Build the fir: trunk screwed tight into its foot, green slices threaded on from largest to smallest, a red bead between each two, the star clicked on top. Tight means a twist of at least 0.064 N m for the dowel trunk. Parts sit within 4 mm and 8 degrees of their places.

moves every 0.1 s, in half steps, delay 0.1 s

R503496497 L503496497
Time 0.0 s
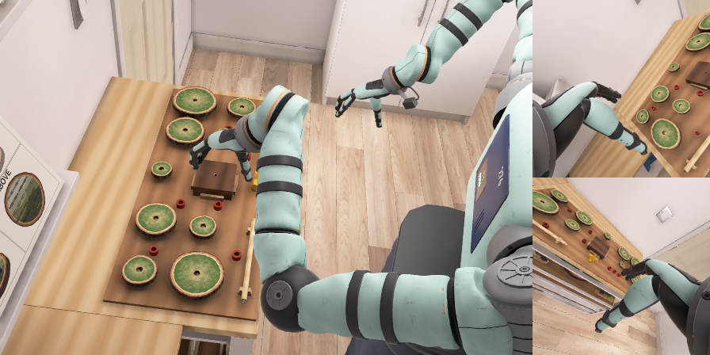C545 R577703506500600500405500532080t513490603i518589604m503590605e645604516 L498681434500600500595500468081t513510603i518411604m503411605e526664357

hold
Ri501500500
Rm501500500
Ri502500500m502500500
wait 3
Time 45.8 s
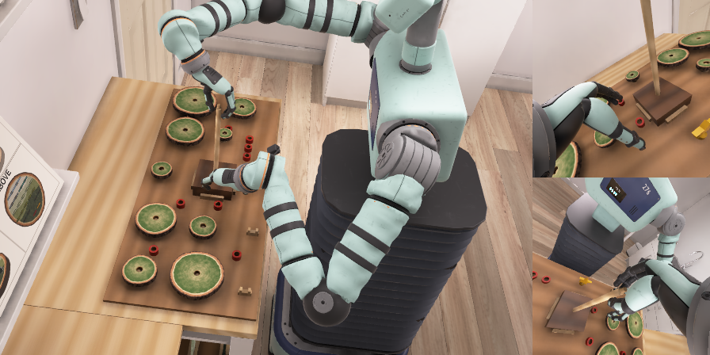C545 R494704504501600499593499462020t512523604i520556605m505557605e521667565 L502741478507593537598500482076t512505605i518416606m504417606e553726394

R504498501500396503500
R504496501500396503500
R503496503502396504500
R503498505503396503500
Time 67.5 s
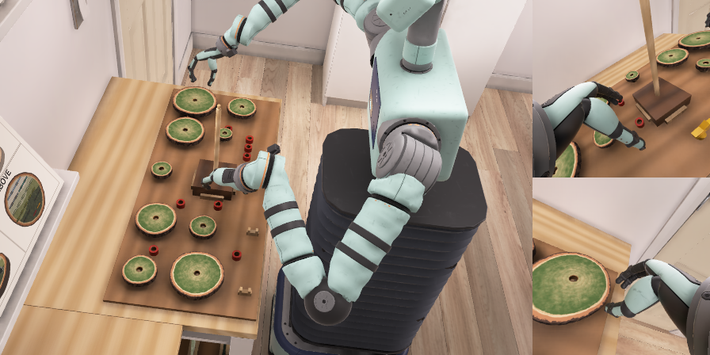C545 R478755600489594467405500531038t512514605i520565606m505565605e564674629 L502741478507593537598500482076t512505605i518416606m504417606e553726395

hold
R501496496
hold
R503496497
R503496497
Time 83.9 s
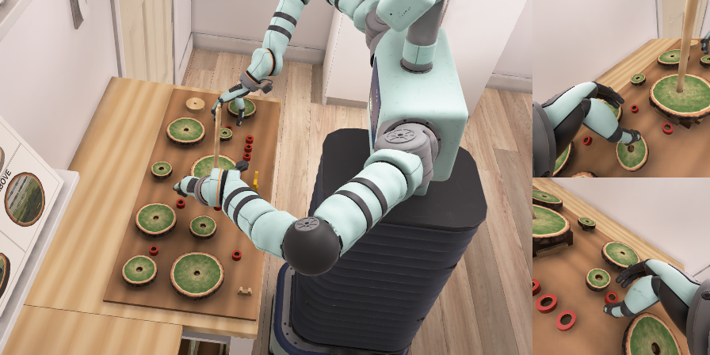C545 R501759558501593464400500497039t513513605i520565605m505566605e554673624 L486741470516591537592500461054t513494604i517427605m503427605e537672386

R503510500t500505499i499498500m500498500 L505500478500492500500t500495500i500505500m500505500
R503502500t500503500i500497500m500497500 L507502469499488502500t500499500i500501500m500501500
Rt500501500i500498500m500498500 L509504461497484500500t500496500i500503500m500501500
Rt500502500i500498500m500498500 L508504455498484499500t500501500i500501500
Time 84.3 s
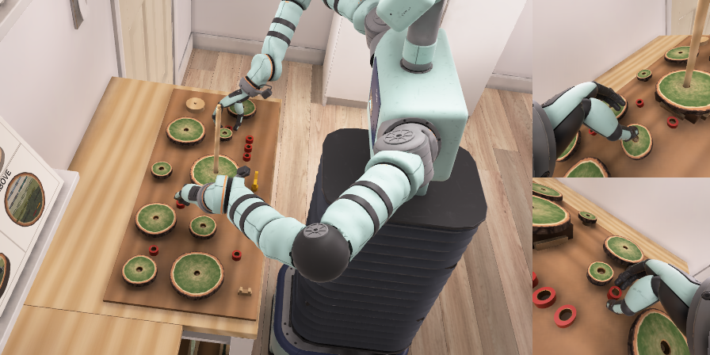C545 R501763558501593464400500496027t513521604i520559605m505561605e554676624 L486742464513592538595500468041t513487604i517433605m503433605e541672383

Rt500503500i500498500m500498500 L506504454500484500500t500497500i500503500m500502500
L508504455497482500500t500500501i500501500
L509504453497482500500t500497500i500502500m500501500
Rt500503499i500498499m500497499 L509504451497482500500t500496500i500503500m500501500
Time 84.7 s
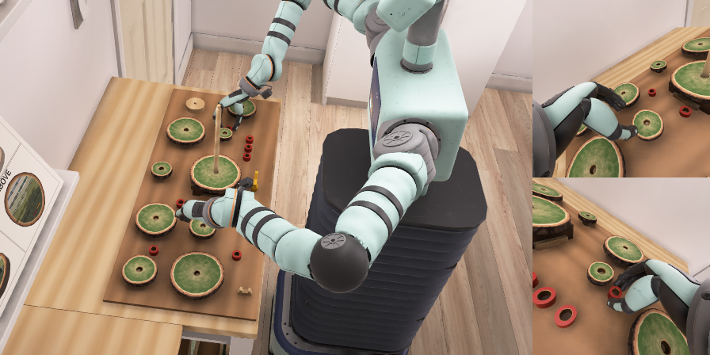C545 R501763558501593464400500496021t513523604i520556605m505558605e554676624 L488743454508592538598499480039t513486604i517435605m503434605e547672379

L509504451497482500500t500501500i501500500
Ri500498500m500498500 L508504452497482500500t500502500i500499500
R502498501 L508506452498480499500
L508504452500480500500t500501500
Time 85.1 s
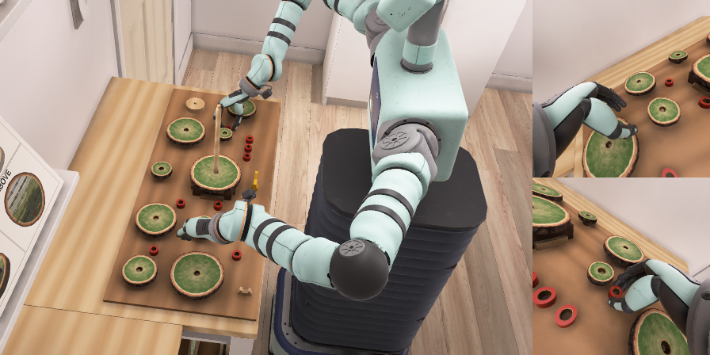C545 R501763558501593464400500496018t513525604i520556605m505556604e554676624 L489745443503593537600499494037t513485605i518436605m503435605e554670375

R500496500i499497499 L508504452499482502500
R501480498m500499500 L509504453497482500500
R501460493 L508504452497482500500
R498440478i500498500e489452491 L508504452497482500500
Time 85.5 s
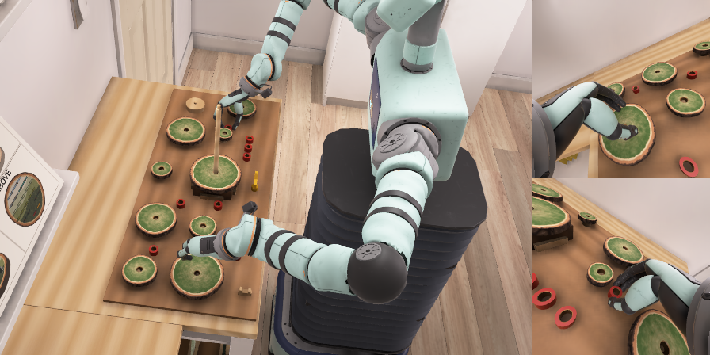C545 R501761557501593464400500497018t513524604i520555605m505555605e554675624 L490746432497593537600499509038t513486604i517435605m503435605e560668373

R494424459t500503500 L508504452497482500500
R493414448 L506506454497482500500
R493408445 L508508455497482500500
R493406445e479432465 L510508456497484500500e508498499
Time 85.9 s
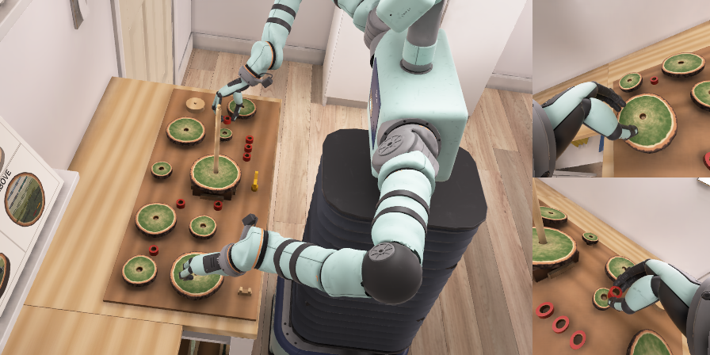C545 R499746550501593464400500497017t513524604i520555605m505555605e551664621 L491748422492593535597500523038t513486604i517435605m503435605e565666372

R491408444t501502500e480430461 L509508461498484499500e506492499
R491408444t501501500e484432459 L506512474
R493410445e490434458 L502518488499496502500
R491406447i500499500 L501518496
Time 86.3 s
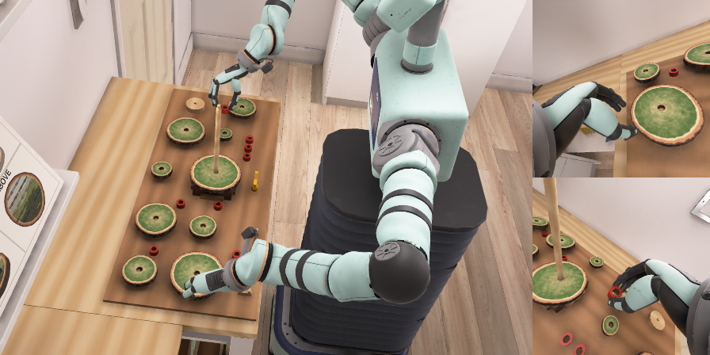C545 R497726537501593464400500497018t513524605i520555605m505555605e547649613 L492751413489594533594499533038t513486604i517435605m503435605e567665371

R491406447t500501500 L504516498500498500500
R493408445 L506508499
R493412445 L503500500
R493430445m500501500
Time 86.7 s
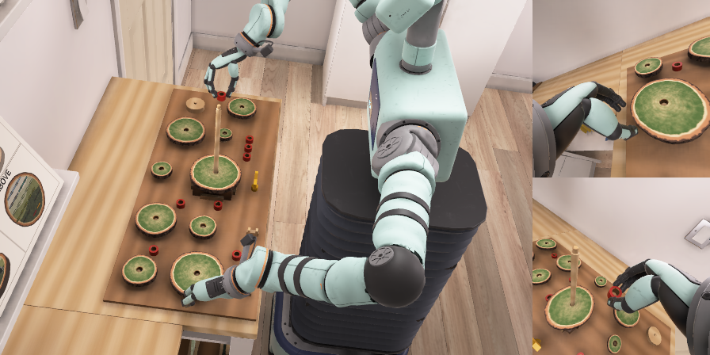C545 R495706525501593464400500497018t513524605i520555606m505555605e547635603 L492755412488594533594500534038t513486604i517435605m503435605e566667371

R492454450
R493474458t500501499
R495486471e490488468
R498492480
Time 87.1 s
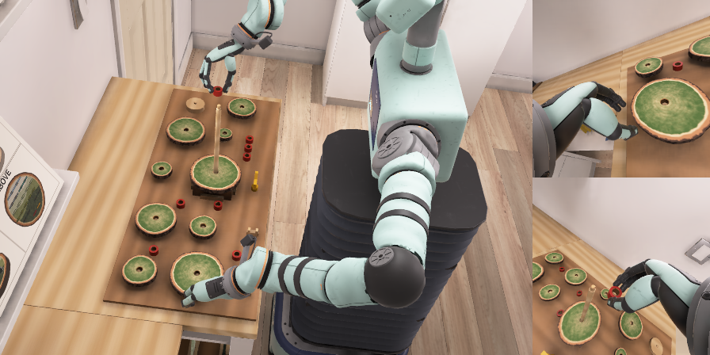C545 R493695513502593465400500496018t513524605i520555606m505556605e545628593 L492755412488594533594500534038t513486604i517435605m503435605e566668371

R500496487
R501498493
R501498496
Rt501502500i499498499m500499500
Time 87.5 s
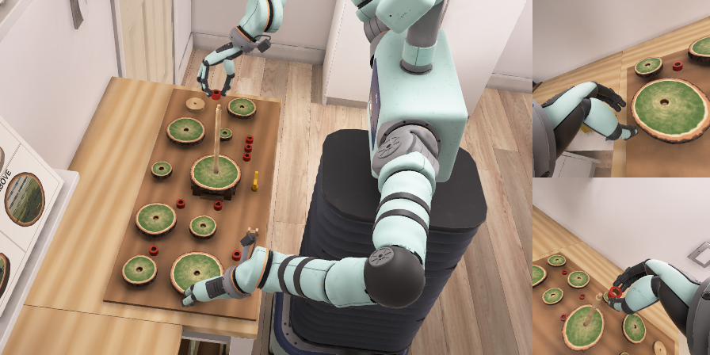C545 R492694510501593464400500496019t513524604i520555606m505556605e544627590 L492755412488594533594500534038t513486604i517435605m503435605e566667371

hold
hold
hold
hold
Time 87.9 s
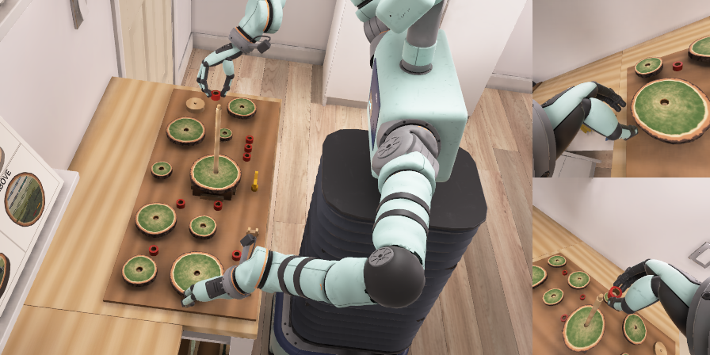C545 R492694509501593464400500496018t513524604i520555605m505555605e544627589 L492755412488594533594500534038t513486604i517435605m503435605e566667371

R503498505i500499500 L500496503
Rt500501500
hold
hold
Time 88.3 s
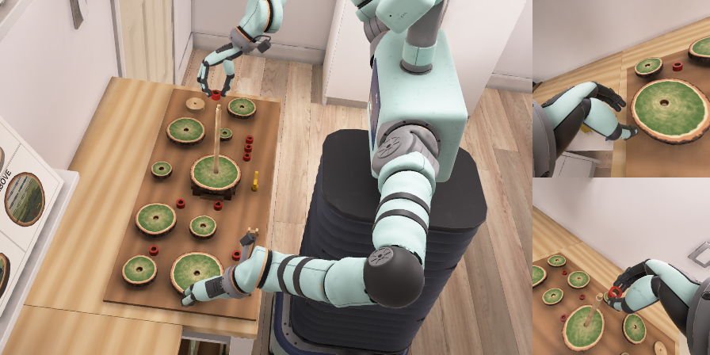C545 R492694510501593464400500496018t513524604i520555605m505555605e544627590 L492755412488594533594500534038t513486604i517435605m503435605e565668371

R508496493
R513496484503500500500
R512498482t500501500m500501500
R511500483503500500500
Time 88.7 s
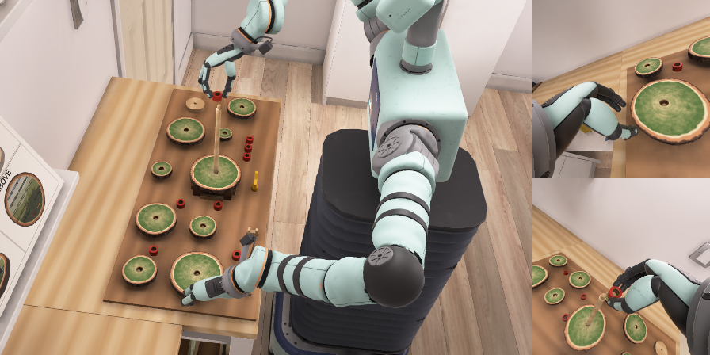C545 R493694508501594465400500496018t513524605i520555605m505555605e544626588 L492755412488594533594500534038t513486604i517435605m503435605e566668371

R509500489501500498500
R504502495
R503510500
R503516503
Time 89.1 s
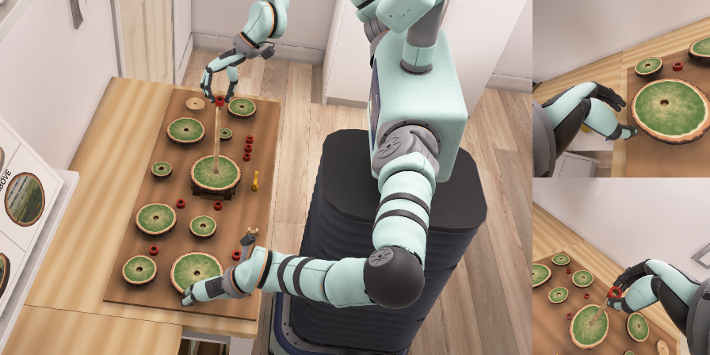C545 R494695505502594466400501497019t513523605i520555605m505556605e543625585 L492755412488594533594500534038t513486604i517435605m503435605e565668371

R503522503
R503526503
R503534503
R503546503
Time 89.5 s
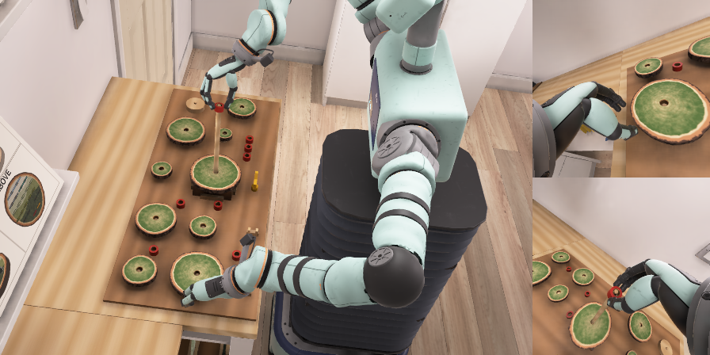C545 R494700505502594466400501496019t513523605i520555605m505556605e540628584 L492755412488594533594500534038t513486604i517435605m503435605e565668371

R503562503
R503576503
R502582501e463556488
R502584501
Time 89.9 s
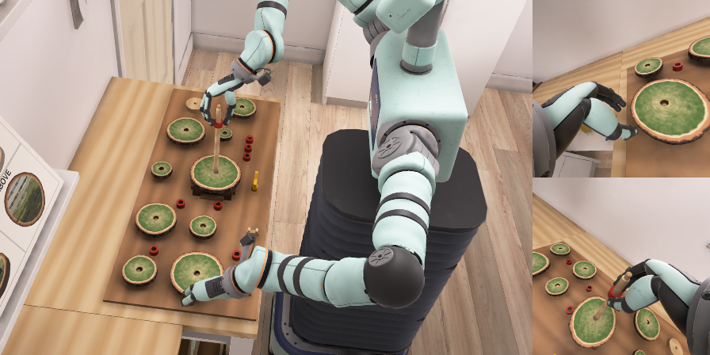C545 R494714505502594466400501496019t513524605i520555605m505556605e534637583 L492755412488594533594500534038t513486604i517435605m503435605e565668371

R503584503
R503584503
R503582503
R503578503e481566492
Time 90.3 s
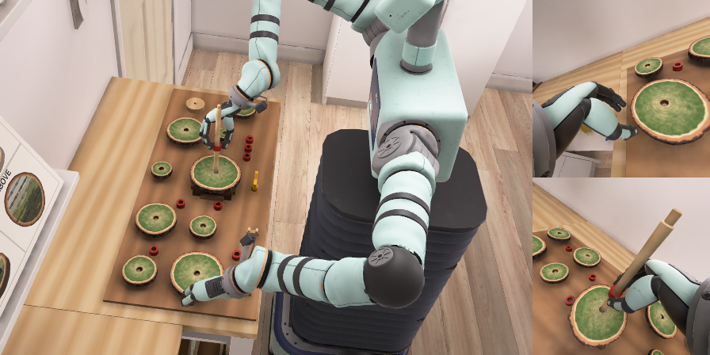C545 R494731505503594466400501496019t513524605i520555605m505556605e527652582 L492755412488594533594500534038t513486604i517435605m503435605e566668371

R503564503
R503546503 L504496501
R503528503
R502514501
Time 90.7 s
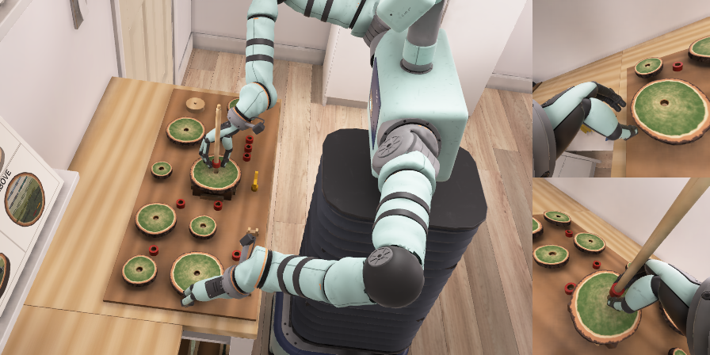C545 R494749505502594466400501496019t513524605i520555605m505556605e524664581 L492755412488594533594500534038t513486604i517435605m503435605e566667371

R502504501
hold
L502496501
hold
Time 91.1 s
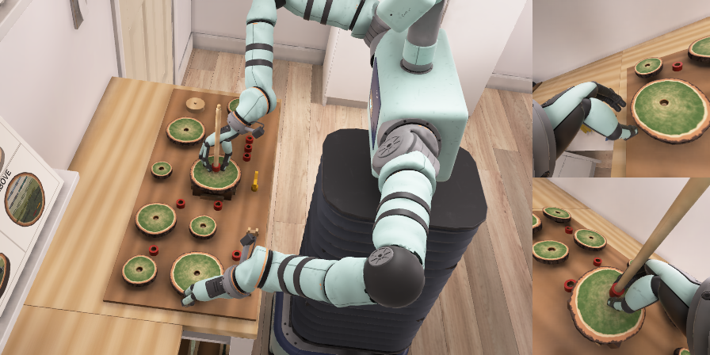C545 R494751505502594466400501496019t513524605i520555605m505556605e523666581 L492755412488594533594500534038t513486604i517435605m503435605e566667371

Ri500499500
hold
R502494504t500499500i500501500
R502490517t500498500m500502500
R501482531t500497500i500502500m500503500
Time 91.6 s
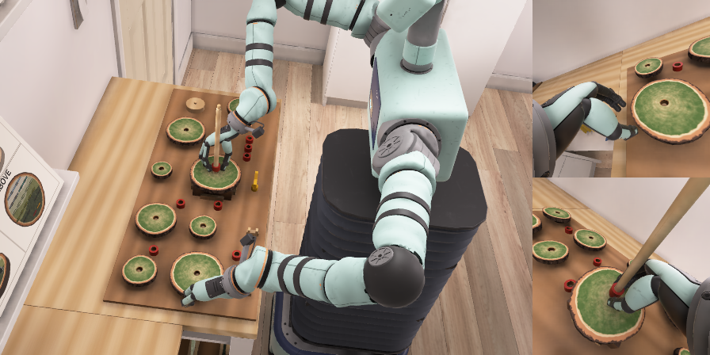C545 R494751505502594466400501497019t513524605i520556606m505556605e523666581 L492755412488594533594500534038t513486604i517435605m503435605e566667371

R501468550t500497500i500503500m500504500
R502450558497500500500t500494500i500506500m500506500e527454550
R509424543496498499500t500493500i500507500m500507501e533432542
R512400523496498499500t500494500m500505501e539420529
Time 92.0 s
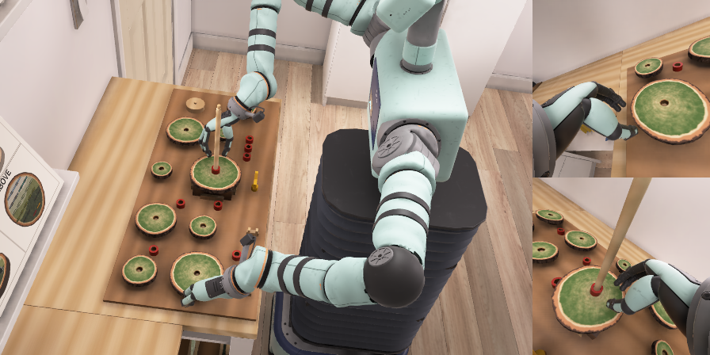C545 R494744514502594465400501497026t513520605i520559606m505560605e528660590 L492755412488594533594500534038t513486604i517435605m503435605e566667371

R516388513494498501500m500502500e545412524
R517390511493498499500
R517390511494498498500
R516390513494498498500
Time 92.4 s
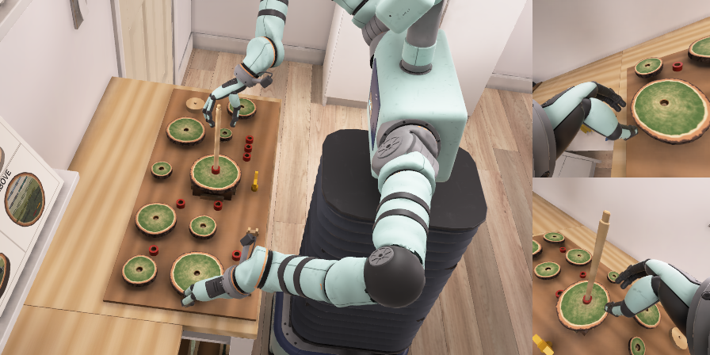C545 R497722518502592461400500495037t513514605i520564606m505564605e538642597 L492755412488594533594500534038t513486604i517435605m503435605e566667371

R514388508493496499500e565426512
R513392497493496499500
R508412465493498499500
R502436430491498498500
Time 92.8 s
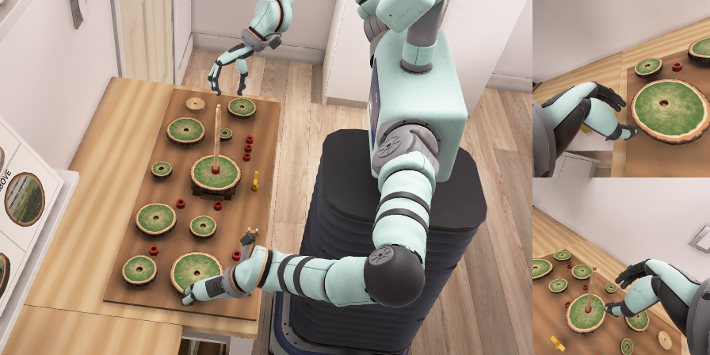C545 R499698519504590456400501493037t513514605i520564606m505564605e551626600 L492755412488594533594500534038t513486604i517435605m503435605e566667371

R496466407491498498500
R492490396493498499500e457490416
R489510396492498501500e452504413
R489524402492498501500
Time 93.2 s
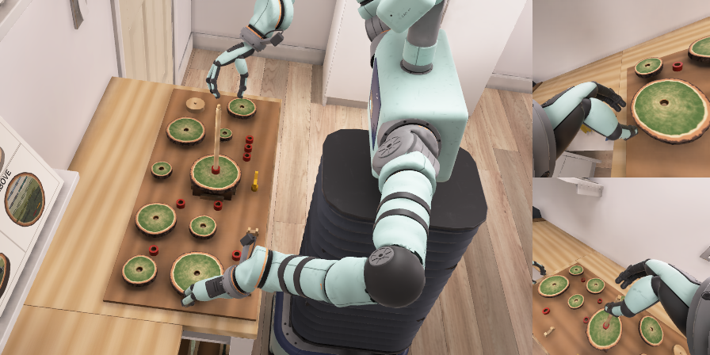C545 R498690500506587452400502492037t513514605i520564606m505564605e547621585 L492755412488594533594500534038t513486604i517435605m503435605e565667371

R487546415492498501500
R484568428492498501500
R482582437492498501500
R481586441492498501500
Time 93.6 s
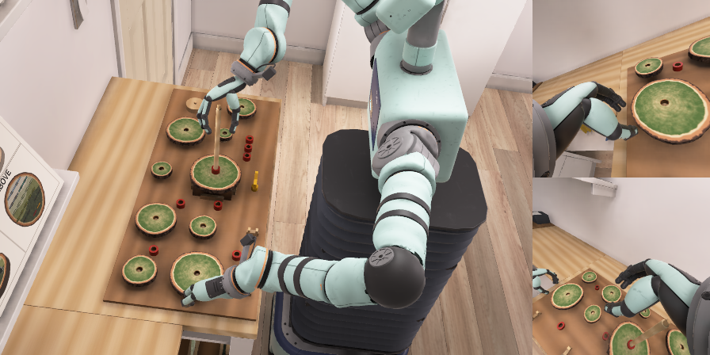C545 R495700480507585447401502490037t513514605i520564606m505564605e535629569 L492755412488594533594500534038t513486604i517435605m503435605e566667371

R481588444490498502500
R481588444490500502500e460600455 Le497500500
R481588444492500501500
R484588443492498501500
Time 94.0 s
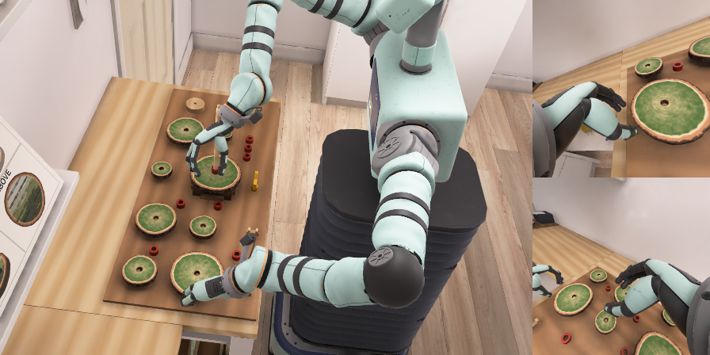C545 R490719466508582443401501488037t513514605i520564606m505564605e524649558 L492755412488594532594500534038t513486604i517435605m503435605e566667371

R483590445492498501500
R483588445492500501500e497616456
R483586448493500502500e506614454
R485582457493500502500e515598453
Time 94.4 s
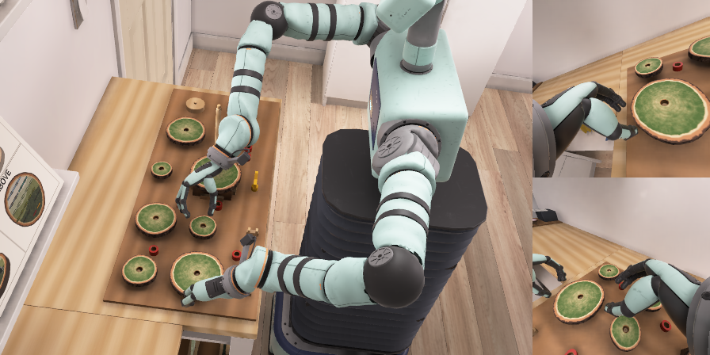C545 R486739453509579439401501487037t513514605i520564606m505564605e521672548 L492755412488594533594500534038t513486604i517435605m503435605e565667371

R492566475
R499548492
R503526500
R503506503499500502500
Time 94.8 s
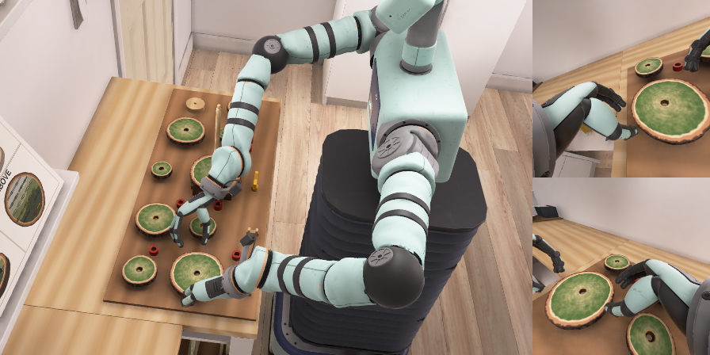C545 R483754446509577437401501486037t513514605i520564606m505564605e524688540 L492755412488594533594500534038t513486604i517435605m503435605e566667371

hold
hold
R502510501 L502510504
R500522500 L502522504
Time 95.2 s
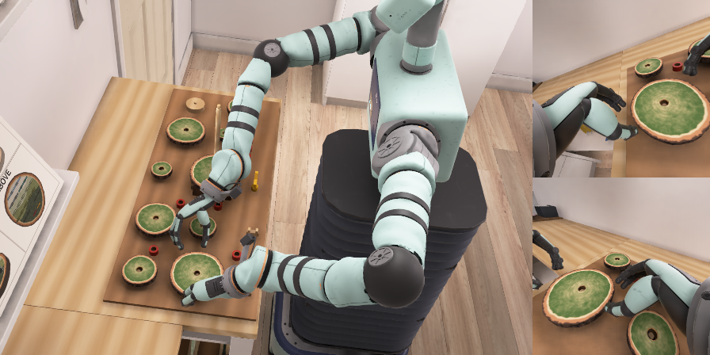C545 R484755446509577436401500486037t513514605i520564606m505564605e524689540 L492755412488594533594500534038t513486604i517435605m503435605e566667371

R500520500 L502520504
R504514498 L502514507
R505506497 L501506508
R505500494 L500498510
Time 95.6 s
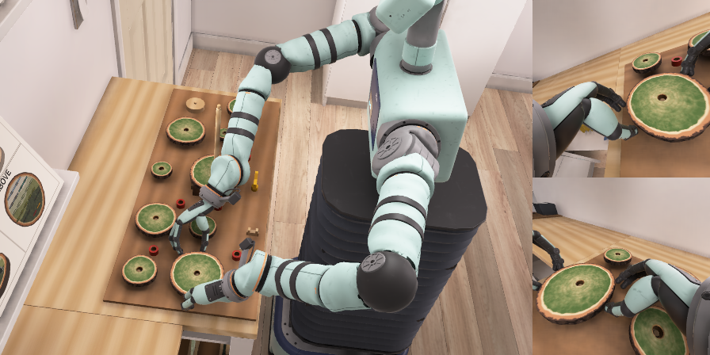C545 R483760446509577436401500486037t513514605i520565606m505564605e526694539 L492760413488594533594500534038t513486604i517435605m503435605e564671371

R505496494 L500496510
R507496495e505512497 L501496508i501501500
R507496495e506516499 L501496508500500500500
R505492497i501499499e503510500 L501492508t503499500
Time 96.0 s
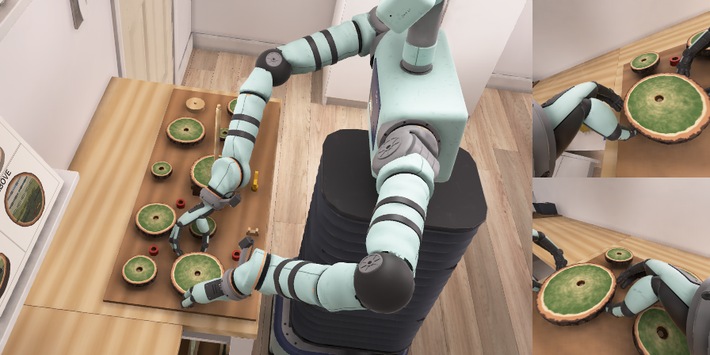C545 R483760445509577437401500486038t511514605i519566606m505564605e526695538 L492760414488594532594500535039t511486604i517434605m503435605e563672371

R506478499i501498499e498500506 L501478508
R507462503t503500499 L501460511t504499500i502502500
R506442521500504500500t504501500 L499440527500506500500t505499500
R507424536498508499500i501497500 L493424543500508500500
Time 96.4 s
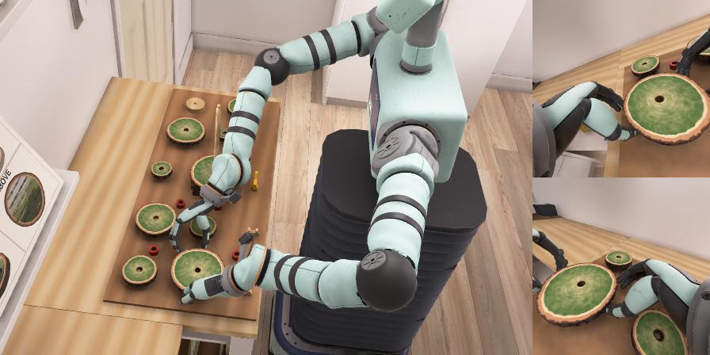C545 R483756445508577437401500487039t510513604i519566605m505564605e525694541 L491756415488594532594500535039t510487604i517434605m503435605e564669371

R505416545498508499500i501499500e480444553 L490416554500510500500t505498500
R504414549500508500500t503505500m500498500e484438551 L490412556500512500500i501502500
R504412549500508500500e488436550 L490410556502512501500t505498500i501503500
R505412548498508499500e492436548 L490412556502510501500t505498500
